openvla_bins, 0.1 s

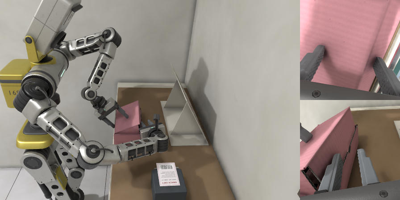R -20 115 1156, -31 -29 90, 94 -23 25, 26. L -154 104 1186, 62 64 45, -78 56 28, 80. Base. Camera 808, 6 -85 -52

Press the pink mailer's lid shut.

129 129 128 128 128 128 61 128 129 129 128 128 128 186 128 128 128
